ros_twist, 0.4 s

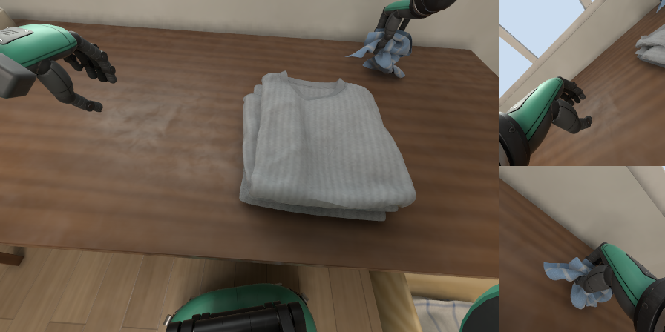R 739 -461 877, 8 -2 -100, 98 -19 9, 1, tips 16 35 124, 21 51 126, 4 50 126, -13 47 122, -27 49 109. L 512 186 941, 33 -10 -94, -89 30 -34, 39, tips 15 -20 124, 21 -74 125, 4 -74 125, -12 -75 122, -28 -76 109. Base. Head -8 42. Camera 191 -12 1166, 54 -10 -84, -13 -99 4

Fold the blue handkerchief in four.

right_twist: {linear: {x: -0.002, y: 0.000, z: 0.018}, angular: {x: 0.00, y: 0.00, z: 0.00}}
right_gripper: {position: 0.000}
right_thumb: {thumb_x: 0.000, thumb_y: 0.000, thumb_z: 0.000}
right_index: {index_x: 0.000, index_y: 0.000, index_z: 0.000}
right_middle: {middle_x: 0.000, middle_y: 0.000, middle_z: 0.000}
right_ring: {ring_x: 0.000, ring_y: 0.000, ring_z: 0.000}
right_little: {little_x: 0.000, little_y: 0.000, little_z: 0.000}
left_twist: {linear: {x: 0.000, y: 0.000, z: 0.000}, angular: {x: 0.00, y: 0.00, z: 0.00}}
left_gripper: {position: 0.039}
left_thumb: {thumb_x: 0.000, thumb_y: 0.000, thumb_z: 0.000}
left_index: {index_x: 0.000, index_y: 0.000, index_z: 0.000}
left_middle: {middle_x: 0.000, middle_y: 0.000, middle_z: 0.000}
left_ring: {ring_x: 0.000, ring_y: 0.000, ring_z: 0.000}
left_little: {little_x: 0.000, little_y: 0.000, little_z: 0.000}
cmd_vel: {linear: {x: 0.000, y: 0.000}, angular: {z: 0.000}}
head: {pan: 0.00, tilt: 0.00}
